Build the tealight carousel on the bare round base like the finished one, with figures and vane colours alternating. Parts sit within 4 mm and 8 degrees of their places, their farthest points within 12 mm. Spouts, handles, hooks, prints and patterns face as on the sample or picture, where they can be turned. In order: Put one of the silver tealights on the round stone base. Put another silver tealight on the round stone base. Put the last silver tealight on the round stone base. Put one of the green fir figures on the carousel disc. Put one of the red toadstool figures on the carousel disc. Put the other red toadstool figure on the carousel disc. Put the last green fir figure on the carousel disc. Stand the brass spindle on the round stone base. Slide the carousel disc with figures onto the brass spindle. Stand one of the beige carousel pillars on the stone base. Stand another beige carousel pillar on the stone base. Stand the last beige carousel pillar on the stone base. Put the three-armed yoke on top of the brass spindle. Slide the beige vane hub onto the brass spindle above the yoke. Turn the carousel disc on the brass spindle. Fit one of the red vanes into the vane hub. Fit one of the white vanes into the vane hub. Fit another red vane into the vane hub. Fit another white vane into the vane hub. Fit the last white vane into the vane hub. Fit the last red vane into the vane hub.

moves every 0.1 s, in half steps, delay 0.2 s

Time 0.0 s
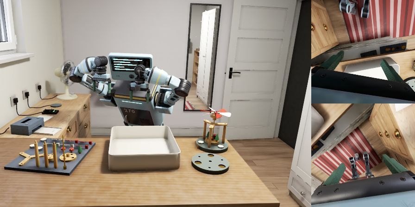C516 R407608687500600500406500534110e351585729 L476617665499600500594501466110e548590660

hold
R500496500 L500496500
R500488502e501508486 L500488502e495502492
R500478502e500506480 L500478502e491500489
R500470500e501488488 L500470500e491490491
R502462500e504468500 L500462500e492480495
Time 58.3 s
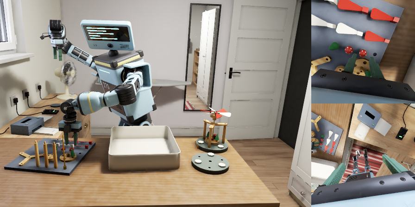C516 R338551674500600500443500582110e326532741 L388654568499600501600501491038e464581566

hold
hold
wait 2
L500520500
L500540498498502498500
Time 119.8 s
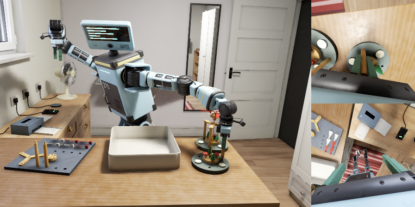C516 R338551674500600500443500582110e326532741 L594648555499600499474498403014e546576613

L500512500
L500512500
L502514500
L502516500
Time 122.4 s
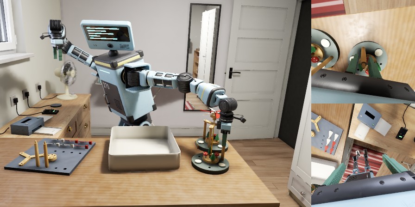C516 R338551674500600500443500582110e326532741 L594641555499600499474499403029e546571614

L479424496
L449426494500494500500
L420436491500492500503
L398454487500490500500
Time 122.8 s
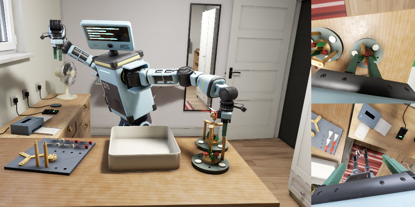C516 R338551674500600500443500582110e326532741 L592626555499600499475499403029e546562617

L382478485500488500500e493444525
L375496484500488502500e489454513
L371506482500486502500
L371510482500486502500
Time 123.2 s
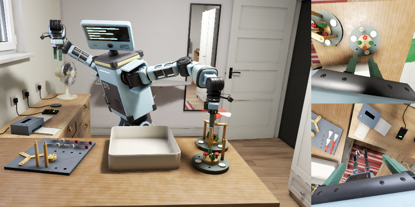C516 R338551675500600500443500582110e326532741 L571616552500600499482499402032e546548624

L373512482500488502500
L373512482500488502500
L373512484500488502500
L373510484500486500500
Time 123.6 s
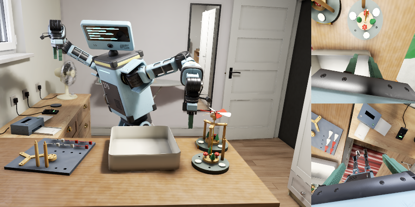C516 R338551674500600500443500582110e326532741 L543617549499600500492500400032e543541623

L373510482498486500500
L373510484498488502500
L375510484500488502500
L375510484500486500500
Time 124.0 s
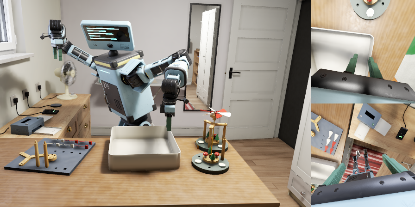C516 R338551674500600500443500582110e326532741 L515619545500600499502500400032e538539614

L373510482500486500500
L373510482500488502500
L375510482500488502500
L373510482500486502500
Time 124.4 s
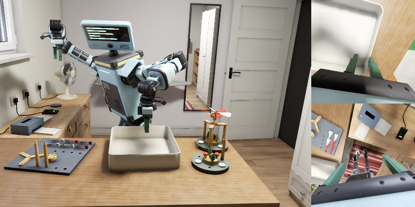C516 R338551674500600500443500582110e326532741 L488621542499600500512500401032e531541601

L375510484500486500500
L384508485498488500500
L392508486498488500500
L398508485500488502500
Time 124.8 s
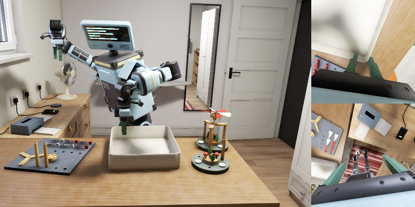C516 R338551674500600500443500582110e326532741 L460623538499600501521501402032e520555585

L396510485500490502500e407630456
L392508486498490500500
L382506487498490500500
L376510486500488500500e373542476
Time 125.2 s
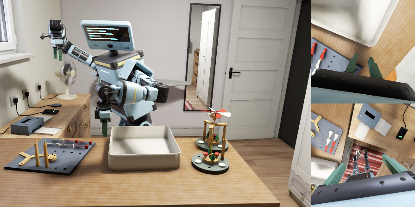C516 R338551674500600500443500582110e326532741 L438625535498600501529501404032e504582573

L371510484500488500500e371514482
L373508484498488500500e372498490
L373508484498488500500e371492500
L373510484498488500500e366486511
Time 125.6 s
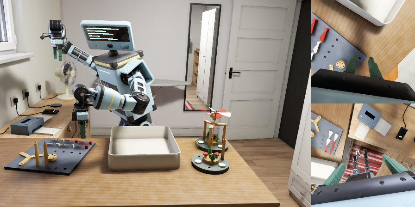C516 R337551674500600500443500582110e326532741 L411626532499600501538501407032e477593568

L384512485500490500500
L398508485498490502500
L426508488498492502500
L453506491
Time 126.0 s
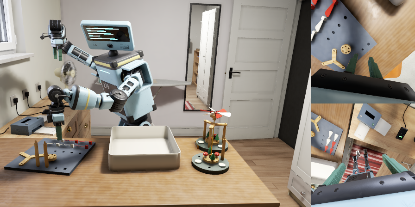C516 R337551674500600500443500582110e326532741 L384628528499600501546501411032e447590570

L471504493498498502500
L479502494
L488502497500498500500
hold
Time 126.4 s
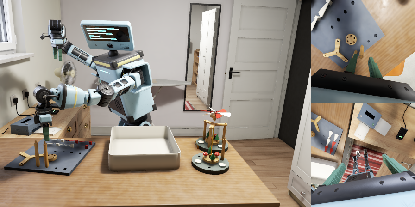C516 R338551674500600500443500582110e326532741 L372629527499600501550501413032e432585575

hold
hold
hold
hold
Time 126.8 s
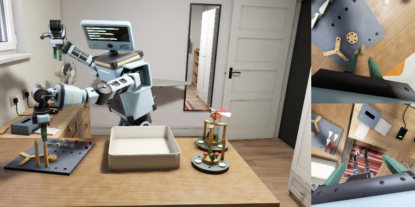C516 R337551674500600500443500582110e326532741 L371629527499600501550501414032e429584576

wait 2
L500520500
L498540502498500500500
L498554502
L500556500
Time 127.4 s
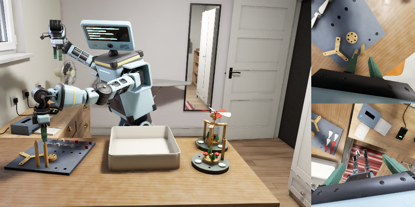C516 R338551675500600500443500582110e326532741 L371630527498600501550501414032e430584576

L500558500
L500558500
L498550500
L498538500
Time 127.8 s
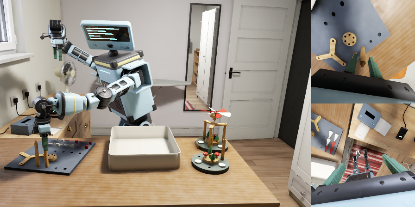C516 R338551674500600500443500582110e326532741 L371643527499600500551501414032e430590577

L500520500
hold
hold
hold
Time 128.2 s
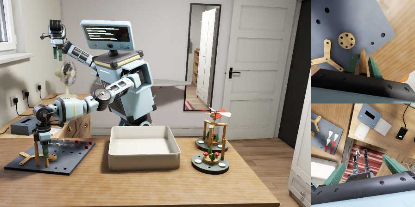C516 R337551674500600500443500582110e326532741 L370651527499600500550501414032e428593579

L500500500500502500468
hold
L500500500500500500500
hold
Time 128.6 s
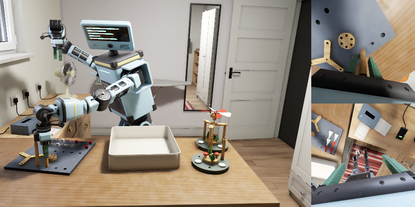C516 R338551674500600500443500582110e326532741 L370651527498600500550501413024e428593579

hold
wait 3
L500484500
L504466500
L530462497
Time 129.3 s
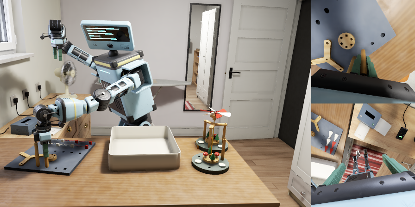C516 R338551674500600500443500582110e326532741 L370651527498600500550501413014e428593579

L562472493
L596486491e614522461
L616496489
L626502490
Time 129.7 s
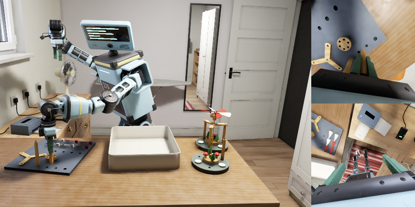C516 R337551675500600500443500582110e326532741 L379644526498600499550500413014e438594574

L628502490
L626500490
L626500490
L626500490
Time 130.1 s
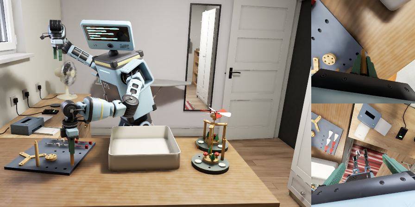C516 R338551674500600500443500582110e326532741 L406644523498600499550500413014e466598569

L625500488
L625500488
L628500490
L626500490
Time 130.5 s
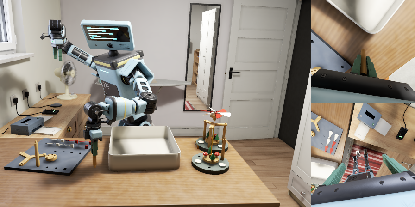C516 R338551674500600500443500582110e326532741 L434644521498600499550500413014e491593570

L626500490
L626500492
L626500496e546414529
L625500500
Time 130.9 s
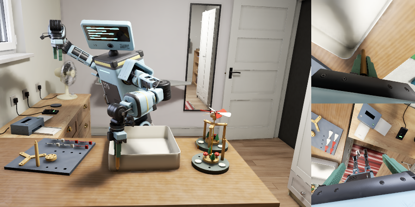C516 R338551674500600500443500582110e326532741 L461644519498600499550500413014e510576576

L627500502
L627500506
L626498508
L626498512
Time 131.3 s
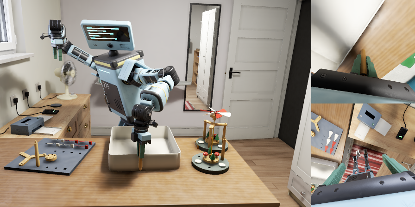C516 R338551674500600500443500582110e326532741 L489644519498600499550500413014e519559582

L625500516
L625500520
L625500522
L623500522
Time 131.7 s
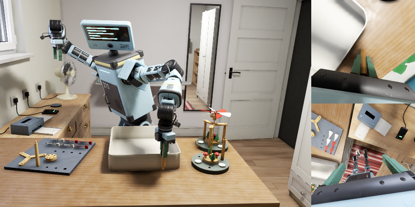C516 R338551674500600500443500582110e326532741 L516644522498600499550500414014e524552588

L621500525
L623500524
L621500525
L609500522
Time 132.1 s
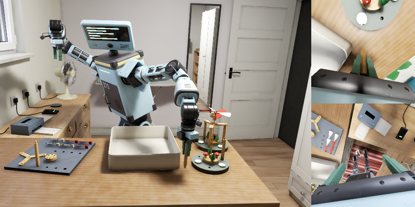C516 R338551674500600500443500582110e326532741 L544645527498600498550499414014e529552593

L595500520
L568500515e510538503
L543500509e511532505
L521500504e504518504
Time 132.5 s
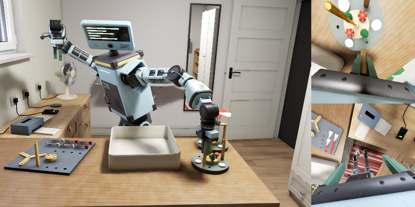C516 R338551674500600500443500582110e326532741 L566645531498600498550499414014e533560595

hold
L500500500
hold
hold
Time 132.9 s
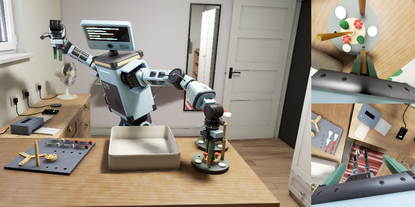C516 R338551674500600500443500582110e326532741 L570645532499600498550499413014e534564596

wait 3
L502502502
L504504504
L506506503
L508506503
L506506503
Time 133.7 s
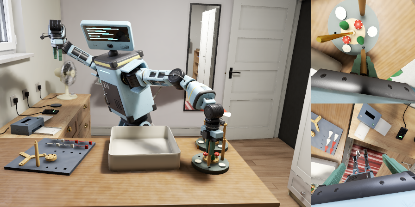C516 R338551674500600500443500582110e326532741 L571645532499600498550499413014e534564596

L507506505
L504508504502500498500
L502510502e504512504
L500510500500500500500
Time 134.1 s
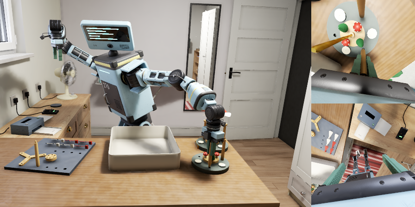C516 R338551674500600500443500582110e326532741 L572647533499600498550499413014e534566596

L502510500
L502512500
L500512500
L500512500
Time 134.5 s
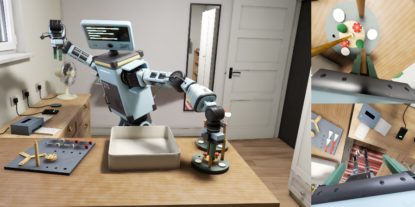C516 R338551674500600500443500582110e326532741 L572649533499600498550499414014e535568596

L500514502
L500516502
L500518500
L500516500
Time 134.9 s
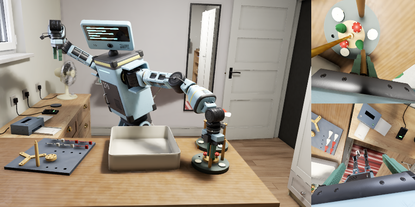C516 R337551675500600500443500582110e326532741 L572650533499600498550499414014e535569596

L500518500e500516500
L500520500e502516502
hold
hold
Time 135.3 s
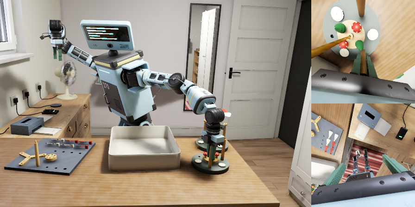C516 R337551675500600500443500582110e326532741 L572651533499600498550499414014e534571596

hold
hold
L500524500
L500528500
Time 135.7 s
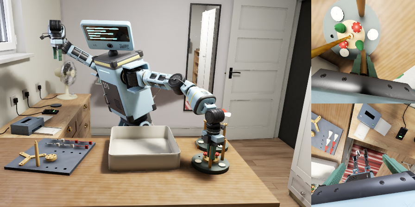C516 R337552675500600500443500582110e326532741 L572651533499600498550499414014e535572596

L500532500
L500536500
L500538500
hold
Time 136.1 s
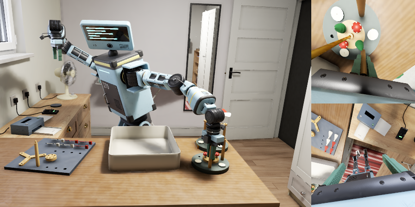C516 R337552675500600500443500582110e326532741 L572651533499600498551499414014e534572595

hold
L500520500
L500504500
L500500502
L500500502500500498515
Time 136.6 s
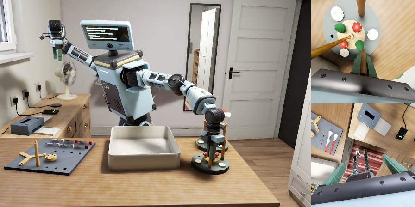C516 R337552675500600500443500582110e325532741 L572651533499600498551499414014e534572596

hold
hold
hold
L498500498
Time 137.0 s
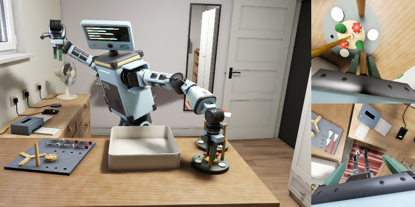C516 R338551675500600500443500582110e326532741 L572651534499600498550499414029e535570597

L489496493
L481492488
L472492485
L464490484
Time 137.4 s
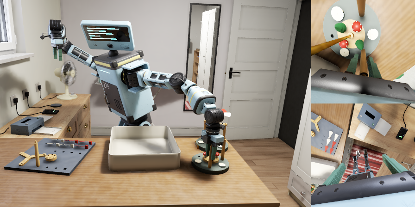C516 R338551674500600500443500582110e326532741 L572651533499600498550499414029e535570596

L455476491502502502500
L443460498500504502503
L424456502500506500500
L408460504500508500500
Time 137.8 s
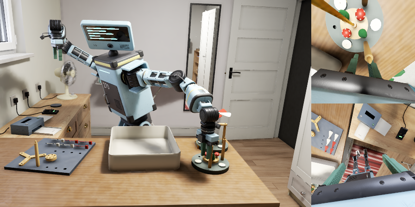C516 R338551674500600500443500582110e326532741 L564648530499600499550500413029e535566597

L398464503500510500500
L398464503500510500500
L398464505500508502500
L400464505500508502500
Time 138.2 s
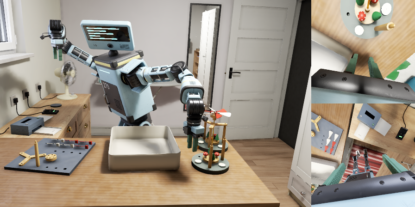C516 R338551675500600500443500582110e326532741 L545639531499600499545499411032e537554602

L406468504500508502500
L416472503500508502500
L438478503
L460486502502502500500
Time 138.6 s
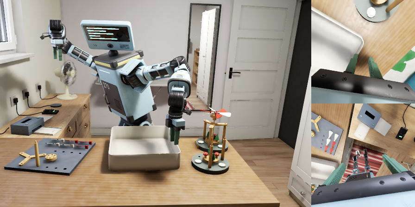C516 R338551675500600500443500582110e326532741 L523631532499600499539499408032e535547603

L482494502502502500500
L494498501
hold
hold
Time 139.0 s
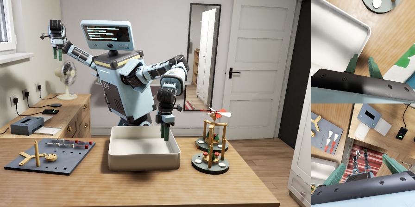C516 R338551674500600500443500582110e326532741 L513627533499600500536500407032e534546602

B501499500
B508495500
B520488500
L494500499 B531482500
B533480500
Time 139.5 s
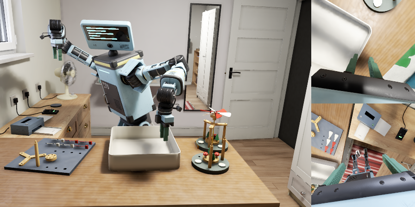C516 R336551674499600500443500582110e324532741 L512627533498600500536500407032e533546602

B526484500
hold
hold
hold
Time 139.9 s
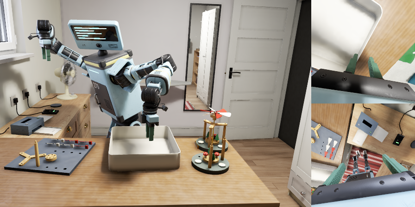C516 R318552673501600500443500582110e309532740 L494627531500600500536500407032e518546601

hold
hold
hold
hold
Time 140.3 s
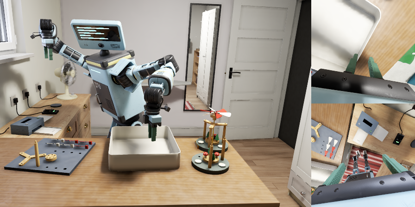C516 R322551673500600500443500582110e310532740 L498627531499600500536500407032e518546601

hold
hold
hold
L484500500
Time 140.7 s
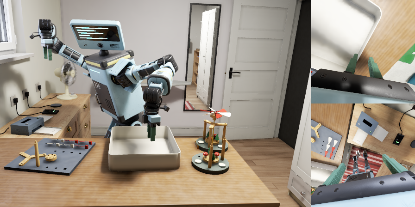C516 R322551673500600500443500582110e309532740 L497627531499600500536500407032e518546601

L470500499500502500500
L445502498500504500500
L423502498500506500500
L405502497500508500500
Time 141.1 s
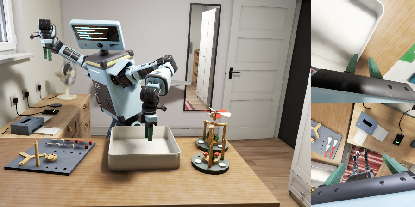C516 R321551673500600500443500582110e309532740 L493627531499600500535500406032e517546600

L395502496500508500500
L391504498500508500500
L391502498498508500500
L391502496500510500500
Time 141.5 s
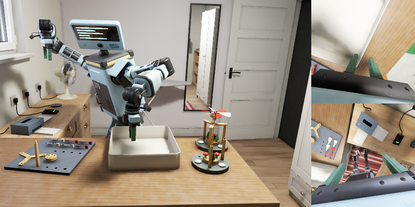C516 R321551673500600500443500582110e309532740 L472627531499600500530500405032e513549594

L391502496500510502500
L391502496500508502500
L393502498500508500500
L393504498500508500500
